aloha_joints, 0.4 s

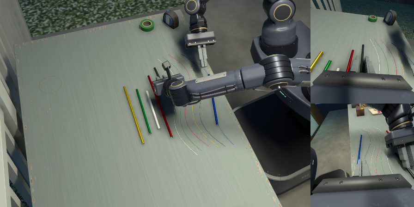R joints 25 23 14 115 47 45 57, 450 -129 70, 24 79 -56, 96 -29 0, 1. L joints -16 74 3 45 38 61 83, 612 -170 27, -9 -82 -57, -99 11 0, 16. Torso joints 395. Camera 1057 714 1196, -25 -54 -80, -90 44 -2
[-0.286, 1.285, 0.050, 0.791, 0.660, 1.068, 1.449, 0.15, 0.432, 0.406, 0.240, 2.000, 0.813, 0.784, 0.994, 0.01, 0.395]

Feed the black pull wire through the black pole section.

[-0.283, 1.281, 0.056, 0.850, 0.674, 0.998, 1.428, 0.15, 0.433, 0.407, 0.239, 2.000, 0.814, 0.783, 0.992, 0.05, 0.395]
